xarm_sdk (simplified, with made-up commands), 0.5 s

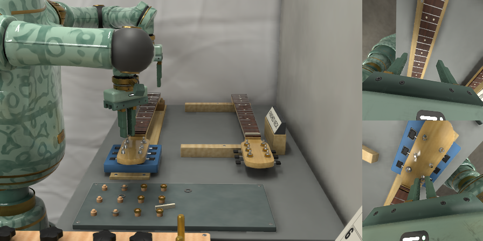R 321 33 68, 0 0 -100, -72 -70 0, 15. L 343 314 141, 0 0 -100, 100 0 0, 75. Base. Camera 502 -1183 469, -3 96 -29, 100 3 -1
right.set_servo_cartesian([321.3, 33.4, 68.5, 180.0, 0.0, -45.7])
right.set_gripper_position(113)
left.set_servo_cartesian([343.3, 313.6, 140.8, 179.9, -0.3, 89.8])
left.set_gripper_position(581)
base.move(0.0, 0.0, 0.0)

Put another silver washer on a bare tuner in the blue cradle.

right.set_servo_cartesian([320.8, 32.7, 49.9, 180.0, 0.1, -45.7])
right.set_gripper_position(0)
left.set_servo_cartesian([343.4, 313.5, 140.7, 179.9, -0.3, 89.8])
base.move(0.0, -0.1, 0.0)
